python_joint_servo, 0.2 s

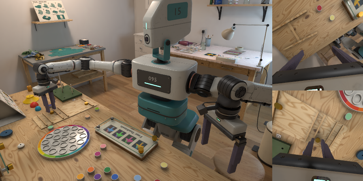R joints 91 76 -81 78 -92 100 -97, 440 -545 39, 0 0 -100, 99 16 0, 32. L joints 138 80 -115 114 -72 108 0, 346 394 125, -1 -1 -100, -58 -82 2, 128. Torso joints 196. Base. Camera 907 479 617, -71 -55 -43, -60 80 -3
right.servo_j([1.592, 1.325, -1.414, 1.367, -1.603, 1.748, -1.691])
right.gripper.move(0.032)
left.servo_j([2.410, 1.398, -2.002, 1.990, -1.263, 1.877, -0.003])
left.gripper.move(0.128)
torso.move(0.196)
base.move(0.000, 0.000, 0.000)

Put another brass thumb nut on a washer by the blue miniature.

right.servo_j([1.575, 1.328, -1.419, 1.371, -1.601, 1.727, -1.689])
